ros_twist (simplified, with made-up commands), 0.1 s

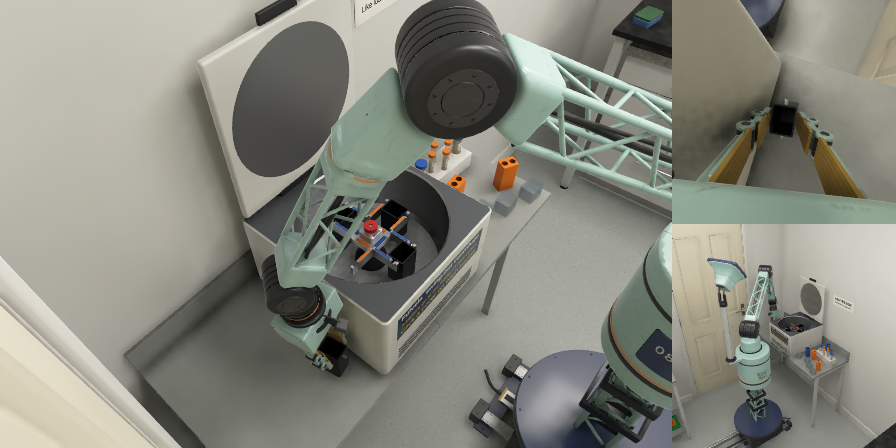R 530 -574 87, -18 4 -98, 97 17 -18, 51. Base. Camera 875 -159 1167, -45 -46 -77, -66 74 -6

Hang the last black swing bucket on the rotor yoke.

twist: {linear: {x: -0.004, y: 0.003, z: 0.001}, angular: {x: 0.02, y: 0.02, z: 0.00}}
gripper: {position: 0.011}
cmd_vel: {linear: {x: 0.000, y: 0.000}, angular: {z: 0.00}}
